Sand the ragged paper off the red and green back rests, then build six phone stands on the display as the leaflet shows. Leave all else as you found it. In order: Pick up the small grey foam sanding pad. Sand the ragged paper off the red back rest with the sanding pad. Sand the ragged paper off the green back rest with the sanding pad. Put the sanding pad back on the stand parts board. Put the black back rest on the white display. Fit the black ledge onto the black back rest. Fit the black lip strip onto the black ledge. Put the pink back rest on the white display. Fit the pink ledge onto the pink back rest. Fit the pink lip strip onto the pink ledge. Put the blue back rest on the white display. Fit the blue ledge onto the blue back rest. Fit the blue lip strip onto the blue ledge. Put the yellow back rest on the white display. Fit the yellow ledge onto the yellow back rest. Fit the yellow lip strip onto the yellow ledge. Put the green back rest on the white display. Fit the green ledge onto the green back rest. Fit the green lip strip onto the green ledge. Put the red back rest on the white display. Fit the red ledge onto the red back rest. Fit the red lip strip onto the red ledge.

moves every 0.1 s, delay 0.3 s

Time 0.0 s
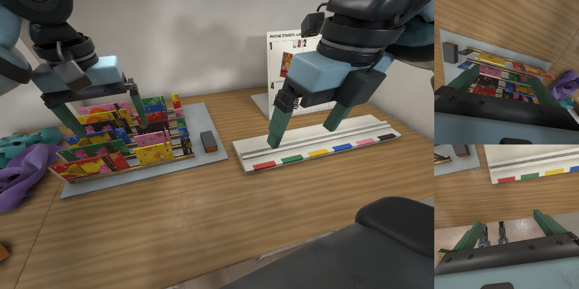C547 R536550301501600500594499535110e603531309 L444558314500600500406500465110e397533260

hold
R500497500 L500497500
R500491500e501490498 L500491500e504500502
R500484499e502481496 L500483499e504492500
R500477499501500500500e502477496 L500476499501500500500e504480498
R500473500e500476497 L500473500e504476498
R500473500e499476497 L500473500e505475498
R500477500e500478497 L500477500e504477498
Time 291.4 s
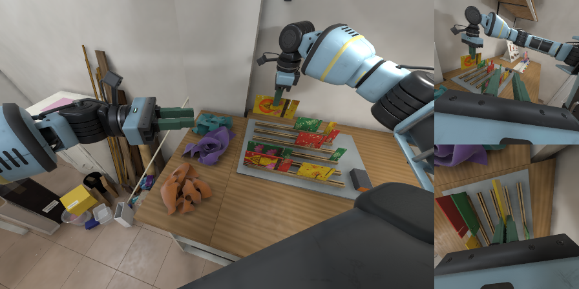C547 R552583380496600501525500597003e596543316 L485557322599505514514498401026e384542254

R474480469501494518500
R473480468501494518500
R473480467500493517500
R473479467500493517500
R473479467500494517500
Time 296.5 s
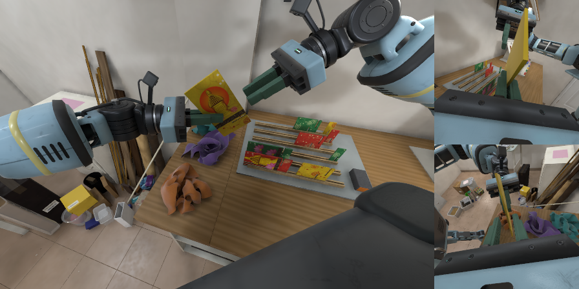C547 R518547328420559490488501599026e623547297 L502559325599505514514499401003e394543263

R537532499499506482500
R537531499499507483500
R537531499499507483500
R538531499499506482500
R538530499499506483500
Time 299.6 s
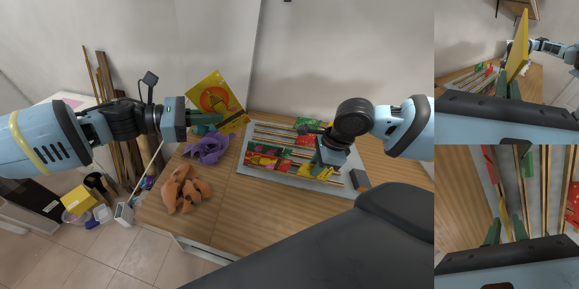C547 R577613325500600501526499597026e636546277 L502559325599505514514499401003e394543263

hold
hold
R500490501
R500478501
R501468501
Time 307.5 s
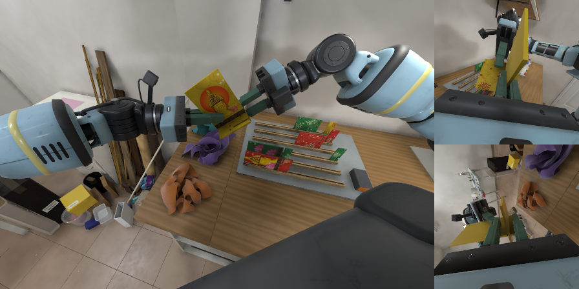C547 R509561332417555489554584507026e618553301 L502558325599505514514499401003e394543263

R527485505500500500522
R537485508500500499500
R541494512500501496500
R540507516500503490500
R540516519499505486500
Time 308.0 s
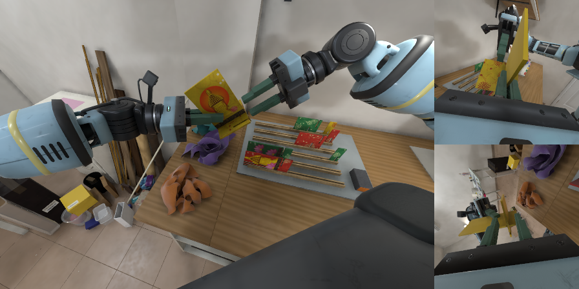C547 R521555334417555489555583507048e623551296 L502558325599505514514499401003e394543263

R542520521499505486500e506493493
R543520522500505486500
R544520522500505486500
R544521522500505486500
R544521522500506486500
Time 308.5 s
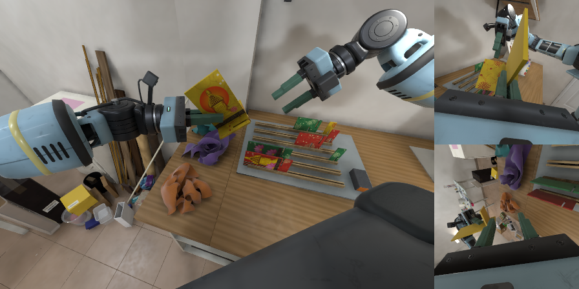C547 R544563345431572495572569501048e627548291 L502559325599505514514499401003e394543263

R544520522500506486500
R544520521500505486500
R544520521500505486500
R544520522500505486500
R544519522500505486500
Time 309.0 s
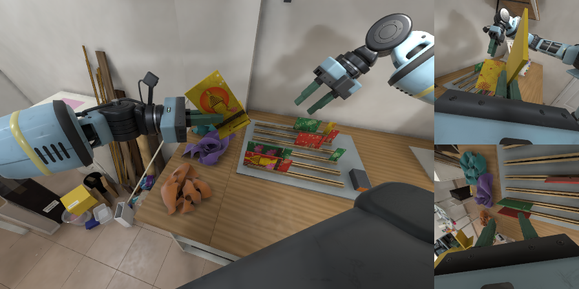C547 R569574357452588501587548493048e627548291 L502559325599505514514499401003e394543263

R544519522500505486500e494498508
R544519521500505486500
R544518521500506486500
R542518521500506485500
R539517520501505484500
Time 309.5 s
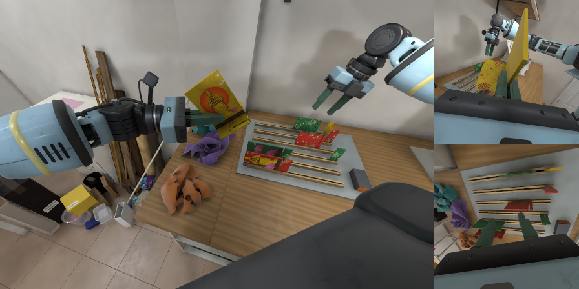C547 R594585369476597503596524483048e625548294 L502559325599505514514498401003e394543263

R534517517501504487500
R527519514501503491500
R518522510501502495500
R509523506
R504517503
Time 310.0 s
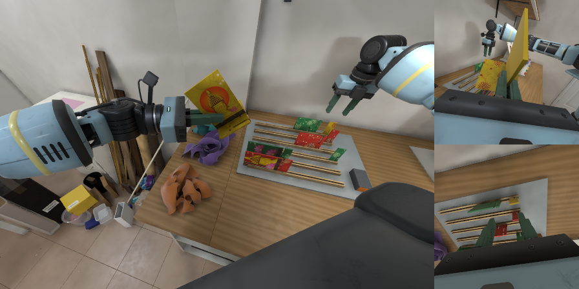C547 R614595378499600504597502475048e619550300 L502559325599505514514499401003e394543263

R501508501
hold
hold
hold
R502507500
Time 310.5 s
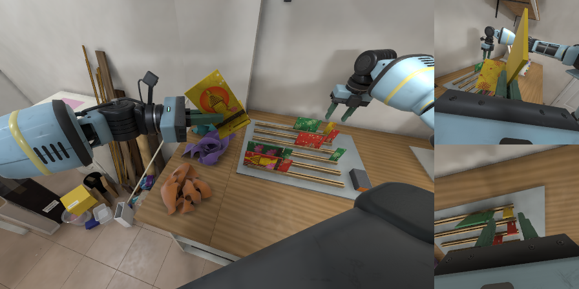C547 R617602380501600505597500474048e618552301 L502559325599505514514499401003e394543263

R503514500499500500500
R502518500
R501519500
R500517500
R499514500
R500508500
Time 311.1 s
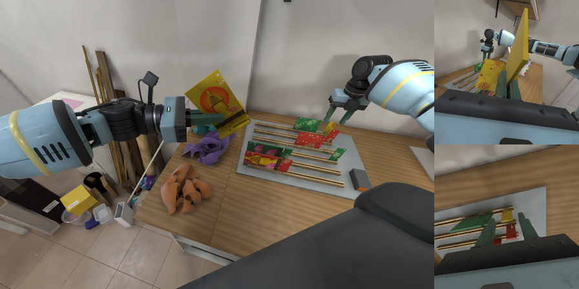C547 R618608380501600504597500474048e617554301 L502559325599505514514499401003e394543263

R500503500
hold
R500500500500500500460
R500500500500500500460
R500500500500500500460
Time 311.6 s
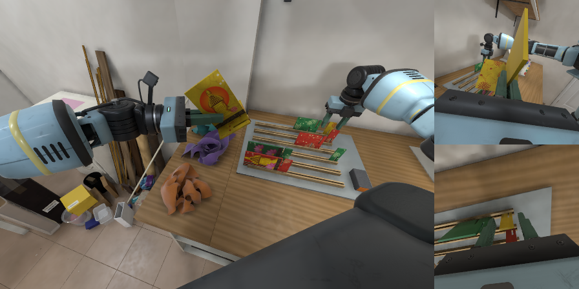C547 R618613380501600504597500474048e617556301 L502559325599505514514499401003e394543263

hold
hold
hold
R500490500
R500478500
R500468500e502486499
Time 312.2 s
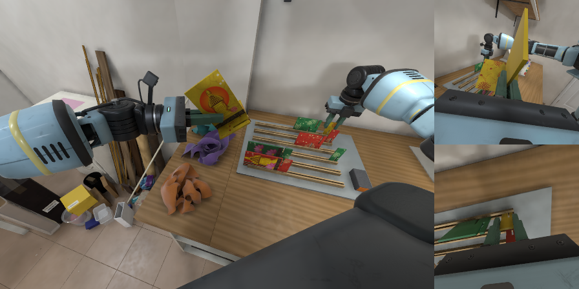C547 R618613380501600504597500474025e617556301 L502559325599505514514499401003e394543263

R499461500
R498454498500500500500
R495453496
R488459491500499503500
R479467486500497507500
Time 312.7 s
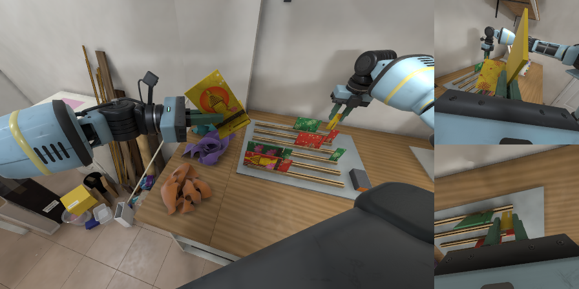C547 R617597380501600504597500474025e618549301 L502559325599505514514499401003e394543263

R471474481501496511500
R464478477501495515500
R460481474500494516500
R459481473500494516500e514496484
R457480473500494516500e513496483
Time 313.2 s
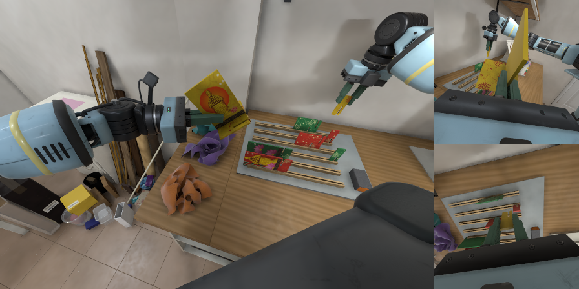C547 R606578372489599506597512479025e624546296 L502559325599505514514499401003e394543263

R457480472501494516500e511497486
R457480472501494516500e510497486
R458479472500495516500
R458480472500495516500
R457479472501494516500
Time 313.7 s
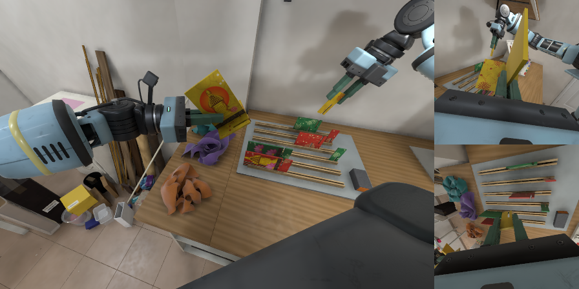C547 R583567357461592505591540490025e630544287 L502559325599505514514499401003e394543263

R458479472501494515500
R458478472500494516500
R458478472500494516500
R459479472501495516500
R462481475501495516500
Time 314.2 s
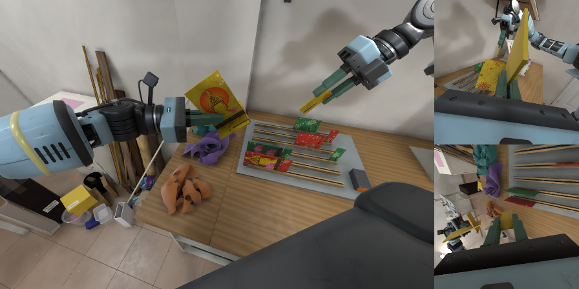C547 R560556342437577500577563500025e634543282 L502559325599505514514499401003e394544263

R466483478500495515500
R469491483500496511500
R472499488
R475505493500499502500
R479508496
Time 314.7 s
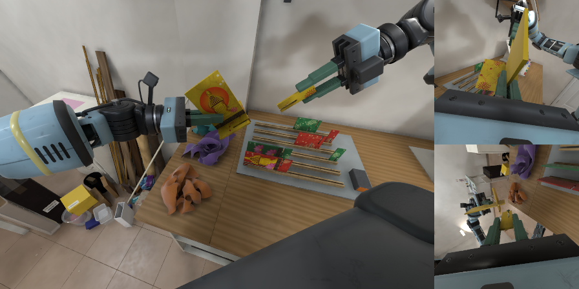C547 R540545328418557494557582507025e634543281 L502559325599505514514499401003e394544263

R488506498
hold
hold
hold
hold
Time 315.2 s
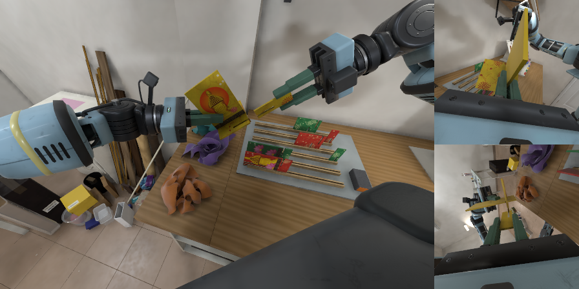C547 R530548325417555493554584508025e632545285 L502559325599505514514499401003e394543263

R495504500500501500500
R489508499e498499504
R485510498
R485509498
R486509498
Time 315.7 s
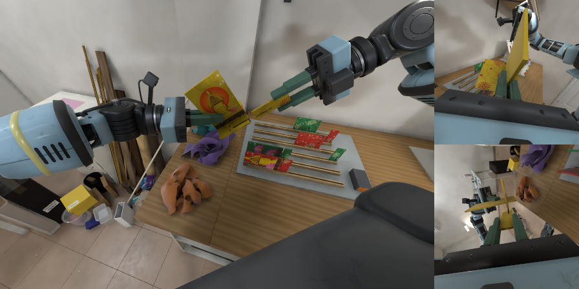C547 R527550325417555493554584507025e631545286 L502559325599505514514499401003e394543263

R488508499
R493505499
hold
hold
hold
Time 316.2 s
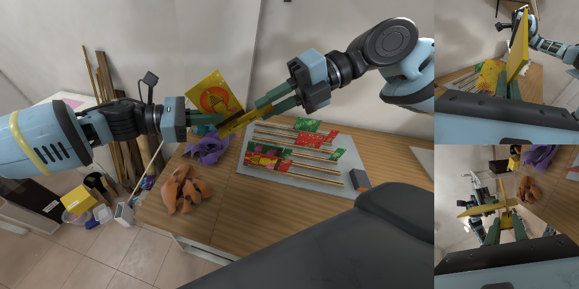C547 R521554324417555493554584507025e629546289 L502559325599505514514499401003e394543263

R496502500
R492505499499500501500
R490507499
R492506498500500500500
R495503499
hold
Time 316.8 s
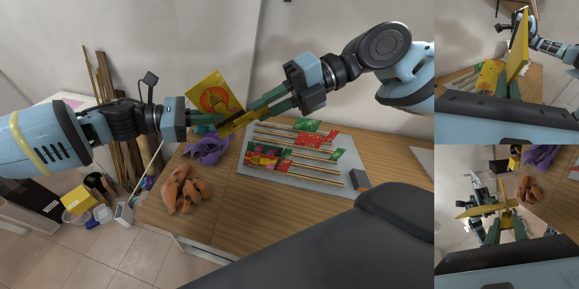C547 R518555323416554493554584507025e628547291 L502559325599505514514499401003e394543263

hold
hold
R494504499
R488508498
R486510498
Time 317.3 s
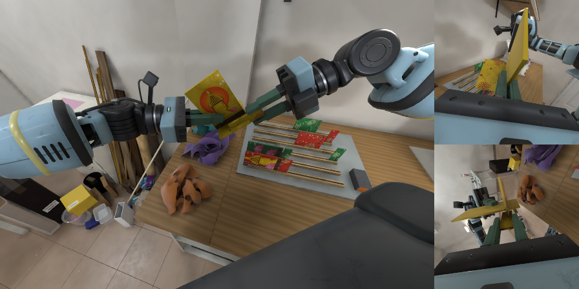C547 R517556323416554493554584507025e627548291 L502559325599505514514499401003e394543263

R487509498
R489507498
R491505498
R495503499
hold
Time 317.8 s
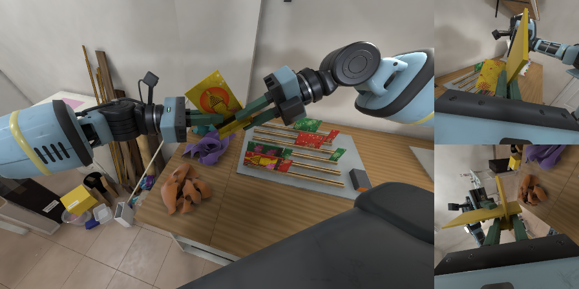C547 R510561322416554493554584507025e624550295 L502559325599505513513499401003e394543263

hold
R502499500
R504498500
R504498500
hold
R501499501
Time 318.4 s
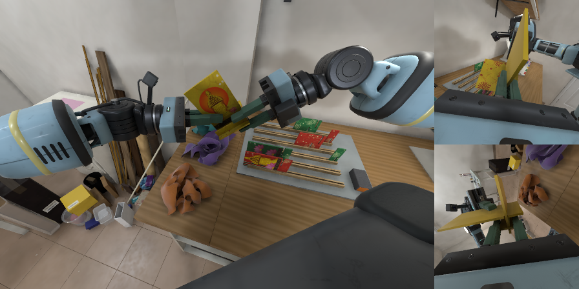C547 R509561322416554493554584507025e623550296 L502559325599505513513499401003e394543263

hold
R501499501500501500523
hold
hold
hold
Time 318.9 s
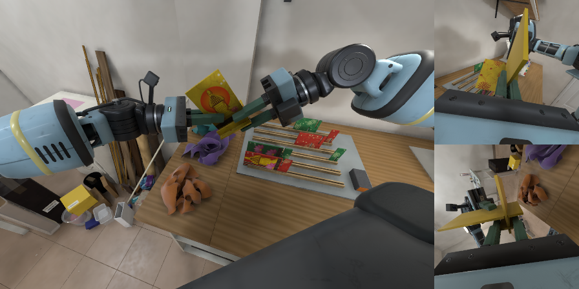C547 R510561322416554493554584507025e623550296 L502558325599505513513499401003e394543263

R502499500
R511493501
R521485501
R524473500
R521465498501499500500
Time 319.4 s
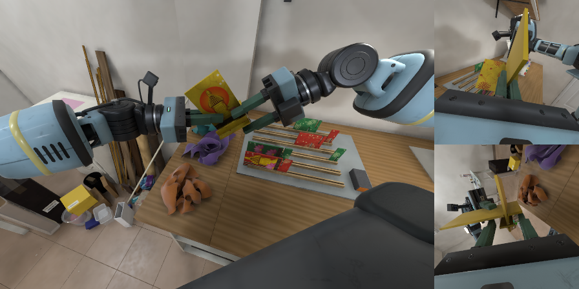C547 R512559322416554493554584506048e625549294 L502559325599505514514498401003e394543263

R508468496
R496476496500499499500 L499500502
R494488497 L496498508497498503500
L493496515493496506500
L492496518491496507500
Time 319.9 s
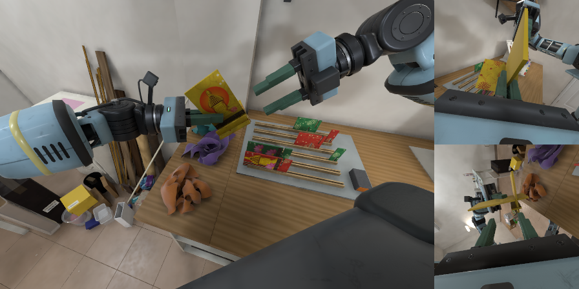C547 R519544321417555493554584508048e627545292 L501559326599505514514499401003e394543263

L492498518491495507500
L491502519490495508500
L490505519489495508500
L492506516491496507500
L494506512493496505500
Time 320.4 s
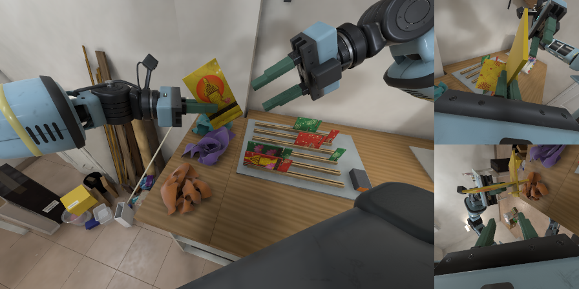C547 R519543321417555493554584508048e626545293 L497558335596521519523485404003e398531264

L497504506496498503500
L498501502
hold
hold
hold
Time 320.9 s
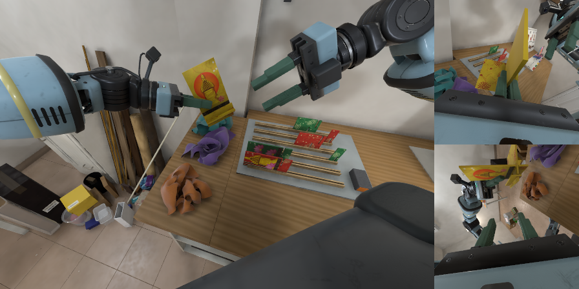C547 R519543321417555493554584508048e626545293 L494560340593531521529476407003e402525266

B499498497
B498494492
B496490486
B494487481
B492483475
B491480470
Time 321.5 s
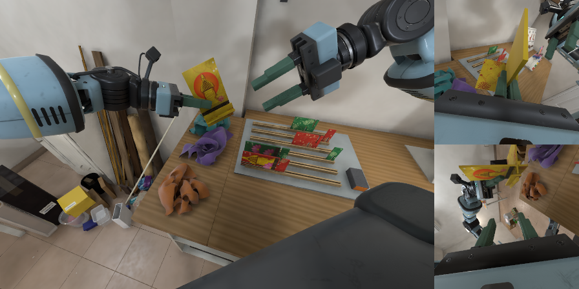C547 R519543321417555493555583508048e626545293 L494560340593530521529476407003e402525266

B489477466
B488474462
B487472458
B486470455
B485467451
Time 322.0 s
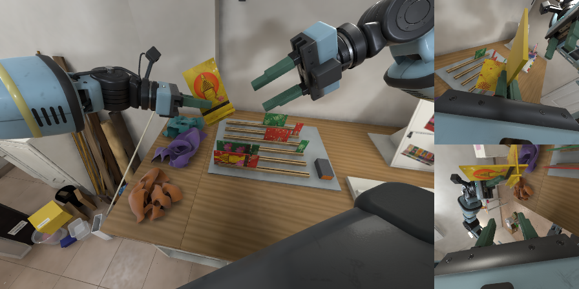C547 R519543321417555493555583508048e626545293 L494561340593530521529476407003e402525266

B484465449
B483465447
B482464446
B482463445
B482463445
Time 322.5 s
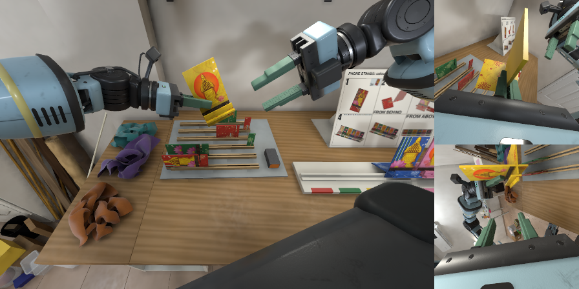C547 R519543321417555493554584508048e626545292 L494561340593531521529476407003e402525265

B483464446
B483465447
B483465448
B484466450
B486469454
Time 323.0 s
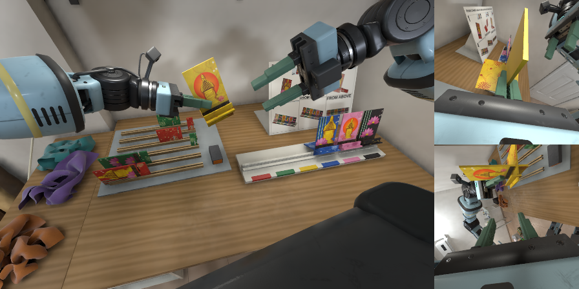C547 R519543321417555493554584508048e626545293 L494561340593531521529476407003e402525265

B487471457
B487473460
B488476464
B490479469
B493483474
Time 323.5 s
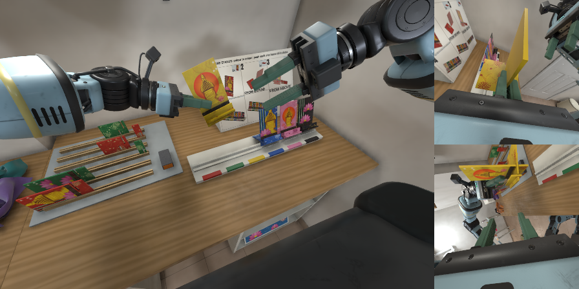C547 R519543321417555493554584508048e626545293 L494561340593531521529476407003e402525265

B494486479
B495489484
B497493490
B499497495
hold
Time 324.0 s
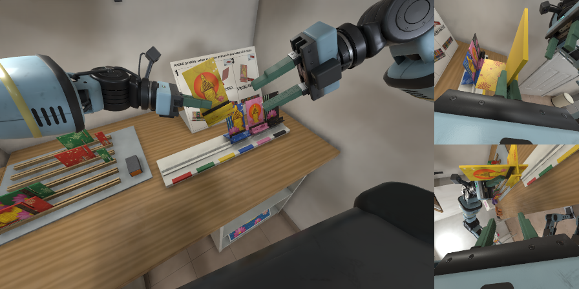C547 R519543321417555493554584508048e626545293 L494561340593531521529477407003e402525266

hold
hold
hold
hold
hold
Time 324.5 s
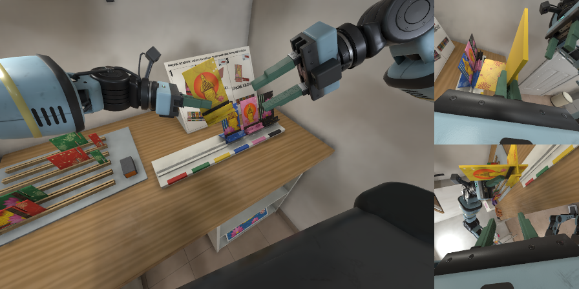C547 R519543321417555493554584508048e626545293 L494560340593530521529477407003e402525266

L497506507497498502500
L494513513494496504500
L493519517492495506500
L491522518491495507500
L490524517491495507500
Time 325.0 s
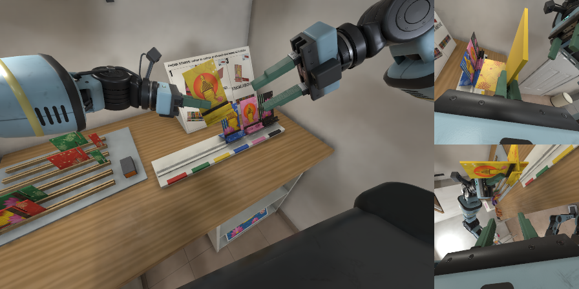C547 R519543321417555493554584508048e626545293 L493563343591534522532473409003e404525267

L490525514491496507500
L491525512492496506500
L492525511493496505500
L494528508494497504500
L496530506497498503500e510514507
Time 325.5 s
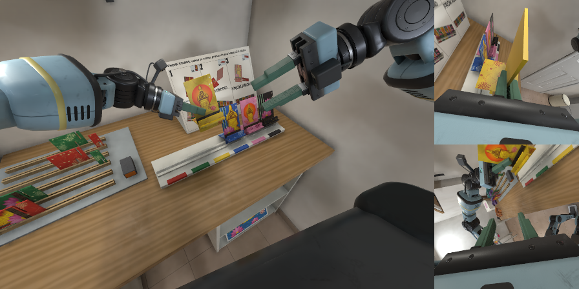C547 R519543321417555493554583508048e626545293 L488577352584549523544463418003e413526271

L498531503e506516505
L500530501500500500500
L500529500
L500528500
L500525500
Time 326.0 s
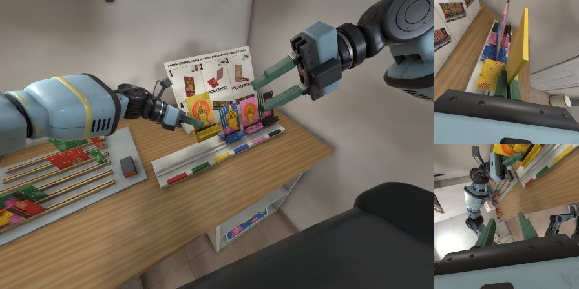C547 R519543321417555493554584508048e626545293 L486593354581554522548461421003e417535274

L500520500
L500511500
hold
hold
hold
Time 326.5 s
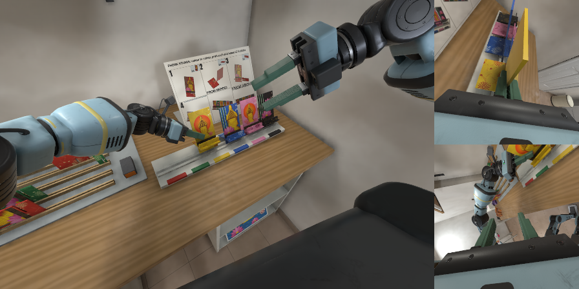C547 R519543321417555493554584508048e626545293 L486605354581554522547460421003e418544275

L507502507
L514505514499500500500
L515506513
L511506511
L506507506500500500500
L502507502
